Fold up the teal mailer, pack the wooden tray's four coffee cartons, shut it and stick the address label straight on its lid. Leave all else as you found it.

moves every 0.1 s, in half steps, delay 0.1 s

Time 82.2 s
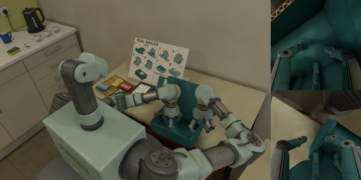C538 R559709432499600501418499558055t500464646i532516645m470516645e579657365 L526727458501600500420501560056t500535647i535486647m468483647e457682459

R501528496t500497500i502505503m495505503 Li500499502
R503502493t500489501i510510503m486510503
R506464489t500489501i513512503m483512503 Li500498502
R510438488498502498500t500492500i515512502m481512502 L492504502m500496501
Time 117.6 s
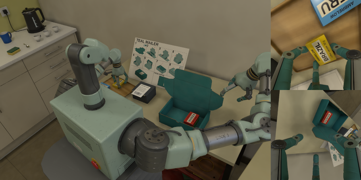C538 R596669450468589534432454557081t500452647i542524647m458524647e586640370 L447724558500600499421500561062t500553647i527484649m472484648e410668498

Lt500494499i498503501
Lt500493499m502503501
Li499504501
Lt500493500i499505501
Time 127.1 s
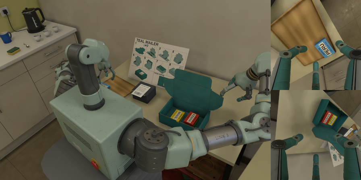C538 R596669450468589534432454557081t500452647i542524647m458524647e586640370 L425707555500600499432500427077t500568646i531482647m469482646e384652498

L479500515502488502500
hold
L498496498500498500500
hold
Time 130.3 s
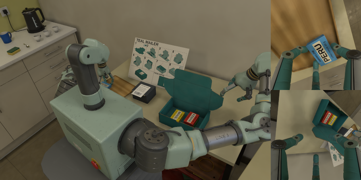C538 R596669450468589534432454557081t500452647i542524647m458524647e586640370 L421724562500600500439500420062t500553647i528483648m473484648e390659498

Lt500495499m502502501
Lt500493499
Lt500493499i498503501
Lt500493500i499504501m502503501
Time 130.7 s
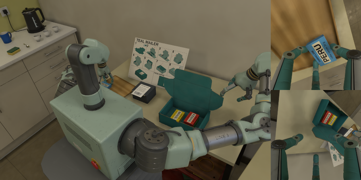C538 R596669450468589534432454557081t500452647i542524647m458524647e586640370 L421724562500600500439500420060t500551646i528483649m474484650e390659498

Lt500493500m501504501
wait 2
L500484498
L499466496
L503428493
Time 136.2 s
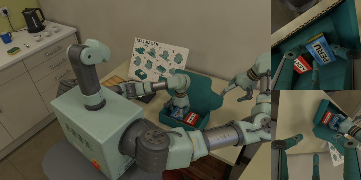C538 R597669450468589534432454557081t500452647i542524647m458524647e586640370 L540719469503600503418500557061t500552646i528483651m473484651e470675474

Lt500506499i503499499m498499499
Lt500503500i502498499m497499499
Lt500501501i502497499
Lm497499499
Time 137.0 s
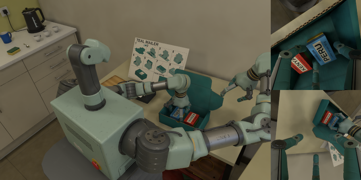C538 R597669450468589534432454557081t500452647i542524647m458524647e586640370 L540719468502600503418500557078t500564646i533481648m466481649e470675474

Lt500502500m500500499
Lt500502500i499501499
Lm501500499
Rt500505500i496497500m504497500 L498486498t500484500i504498499m498499498
L500466498t500481500
Rt500505500i496497500m504497500 L496442499t500483500
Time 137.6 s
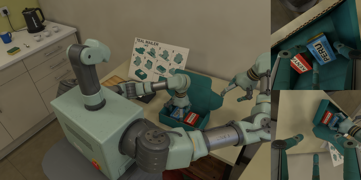C538 R597669450468589534432454557076t500454647i540523647m460523647e586640370 L540718468502600503418500557073t500557647i533481647m466481647e470675474

Ri496498499m504498499 L486426501t500488500
Rt500513498i483491496m517490496 L464416512500500498500t500494499i491505498m510505498
Rt500505499i494497499m506496499 L436408527496498493500t500498500i500499500m500499500
Rt500498501i502501501m498501501 L406404550491496486500t500498500m498499500e408456586
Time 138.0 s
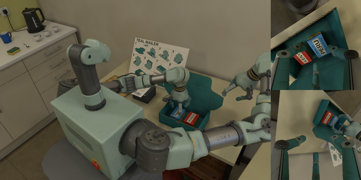C538 R597669450468589534432454557054t500464646i530517645m471517645e586640370 L538707469503600504418501557061t500542646i532482646m469482646e470668480

Rt500494501 L378400570485494479500i504497501e366470591
Ri505503501 L364400581482494471500e341482582
L364400581481494467500e334490565
Rm499501500 L391400588479496466500i501500500
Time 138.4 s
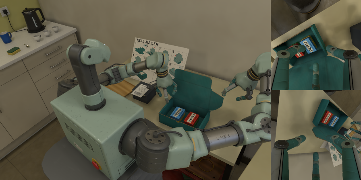C538 R596669450468589534432454557065t500459647i535520647m465520647e586640370 L520691480516599496417515554065t500541646i535479646m465480646e451661495

L431398602476496464500
R487500515496490491500 L478404621477498466500
R469506545491474477500 L515416634479498470500e507484505
R448508576484458464500 L567444605498516490500e585462497
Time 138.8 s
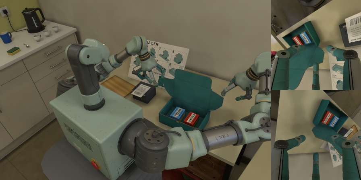C538 R596669451469590532430456556066t500459646i535520647m465520647e586640370 L510675497535592484421538549066t500541646i536479646m465480646e431659501

R437508591483450457500 L625478542526544519500e673434477
R446506574484458462500 L641500489542556536500e692422462
R468502541491474475500 L604502470537542531500e644436466
R488498511 L549498478
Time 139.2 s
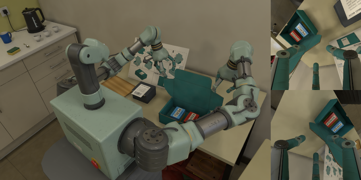C538 R587671465483597517411478539066t500459646i535520647m465520647e579636387 L528671506525596487432527568066t500541646i536479646m465480646e450651499

L510494488509506504500
L497496495
hold
hold
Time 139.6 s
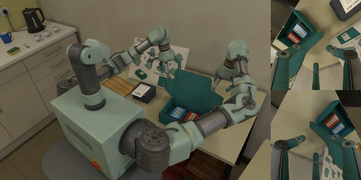C538 R587671465486598516409481537066t500459646i535520647m465520647e578635390 L531671504520598492434520573066t500541646i536479646m465480646e458646497

hold
hold
L499498496
L499498496
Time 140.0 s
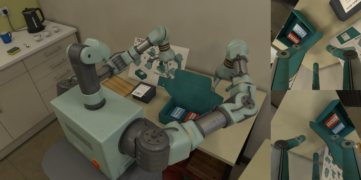C538 R587671465486598516409480537066t500459646i535520647m465520647e577635390 L531671504520598492434520573066t500541646i536479646m465480646e458646497

L499498496
hold
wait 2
R490512502502520512500 L505510493491478494500
R483526508506540521500 L512524487483458489500
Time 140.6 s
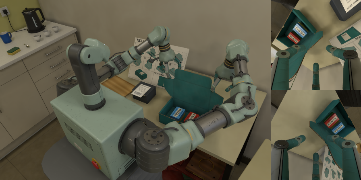C538 R587671465486598516409480537066t500459646i535520647m465520647e577635390 L531671504520598492434520573066t500541646i536479646m465480646e458647497

R478542513501556522500 L517540484480442492500
R477546515495560515500 L521544483484438499500e511538483
R482532504493568516500 L509532486484432499500e496532491
R490516490502576518500 L493514487482424491500e473536499
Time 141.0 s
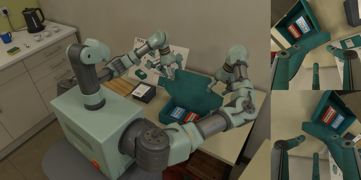C538 R584677468480596521424471558066t500459646i535520647m465520647e578639389 L534677502526596489419528551066t500541646i536479646m465480646e457652496

R495498476511582522500 L481500488482418481500
R492494473515582525500 L476492484483418475500
R489492476517574533500 L480494482476426472500
R488494480517564541500 L484494481469438470500i498499500
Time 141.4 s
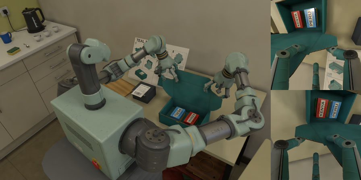C538 R583679466482593532459463583067t500459646i537519647m465520647e582644379 L533679500537593494408537508066t500541646i538481647m465480646e450658497

R487496484518552547500i497502500 L489496484463448467500i497498500e452564485
R485496489518542549500 L493496485460458465500
R488496492514528536500i497503500 L496498489470472474500i497498500
Lt500500501i497498500
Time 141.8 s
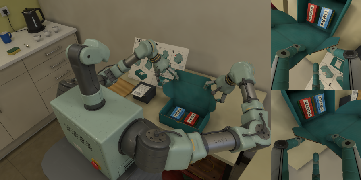C538 R581678463473583549499449586066t500459646i536519647m465520647e584650368 L531678498555583492419551471066t500541646i537481647m465480646e441667496

Li497498500
Li498498500
Rt500500501 Lt500501500
Li499498500
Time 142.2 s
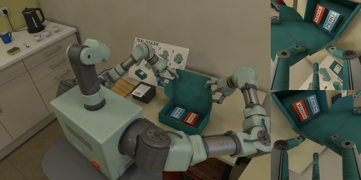C538 R580678463470579553508447584066t500459646i535520647m465520647e584652365 L531678497560579490424553462065t500540647i535480647m465480646e438671494

R497498495514502518500i499502499 L497498496490498480500t500502500
R500500488540508547500 L491500496471494447500e456596444
R503504483560510575500t500501500 L483504497452492418500i500498500e439644402
R507508482571508587500 L480508502443494403500e449658372
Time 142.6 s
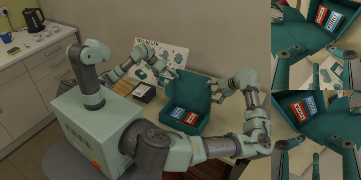C538 R580678463464573558514442580066t500458647i534521646m465520647e584655363 L532678497567572486429558459065t500541647i534479647m465480646e436675492

R512514487560510592500t500501499i501499500 L484514510435490411500i501500500
R516524497534516597500t500502499i501499501 L489524517421484433500i501501500
R516528507495520593500 L496530521410478472500t500499500i501502500
R511528514451522580500 L504530520409476517500i501501500e495502497
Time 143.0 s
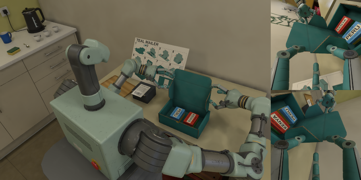C538 R582679461442520579556439556066t500459646i535521646m465520647e575675357 L530679498594520472465561429066t500542647i535479647m465480646e428700471

R501516516430512537500i500499500 L512518510441488551500e501456555
R487498515435496481500 L515500495495504566500e515416593
R474488503465476440500t500499500 L510490480542522553500e522416587
R462488485503464428500 L496488462566534523500e514450548
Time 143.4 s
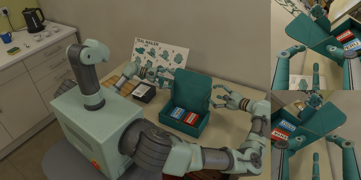C538 R582683463442530576570471565065t500460646i535521647m465520647e579669359 L531683499590531470461529412066t500541647i535479647m465480646e428694477

R454500467533460440500 L481500449568538492500e498502498
R453510450550462455500t500499501 L471508439559538469500
R452518445556466466500 L467518437551534459500
R454526444557470470500i501499500 L465526438548532457500t500499499
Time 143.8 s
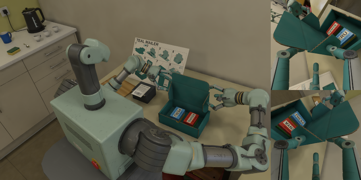C538 R575683458441545567537441572066t500459647i535521647m465520647e579669354 L529683491583545468445559441066t500542647i535479647m465480646e426693479

R457534448555472470500t500499500 L464532442549528459500
R459540451552472467500 L466538446551528461500e478560423
R462544455552474465500 L469544449552526463500e483554420
R463550459551474461500 L472550453554526466500t500500501e488550421
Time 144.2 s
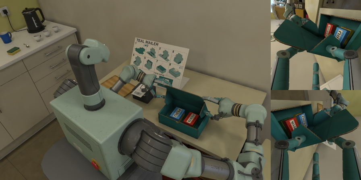C538 R568689450437535570513417553067t500459647i536522647m465520647e573680346 L523688482587535464454583470066t500541646i535479647m465480646e421703467

R470546463532476457500t500499500i500498500 L475546460551524488500
R477536470496478450500 L477534470543522522500
R487530474470482445500i500497500e529460504 L479530480540518547500
R489538476460486443500e533456510 L480538484540514557500
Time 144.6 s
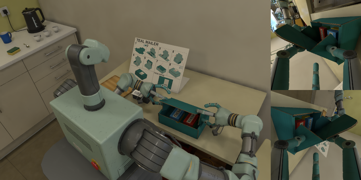C538 R564696444436537567489409540067t500458647i536522647m465520647e570684342 L520695476585538463458591497066t500541647i536479647m465480646e418706462

R489554478473484446500t500501500 L483554485540516545500
R488564482490478453500 L489564484540522524500
R490558490505476464500i499496499 L493556487535524509500e510510488
R491540496508480478500 L498538490523518501500
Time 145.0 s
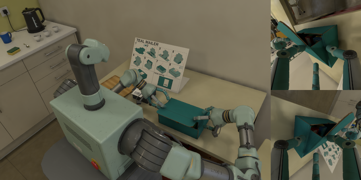C538 R563704441447566553459425552067t500459647i536522647m465520647e574679343 L517704473568566468437575521066t500541647i536479647m465480646e418699473

Ri500495499 L499518496
R498504498 L498506498504502499500
hold
Ri500496500 L498498498
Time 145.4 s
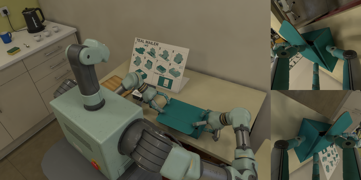C538 R562709440449569551448428545066t500459647i535520646m465520647e572681344 L516709472565570470439571534066t500541647i536479647m465480646e419701470

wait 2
Ri501497501
hold
Ri501498501 L498496500
Ri501498500
hold
Ri501499500
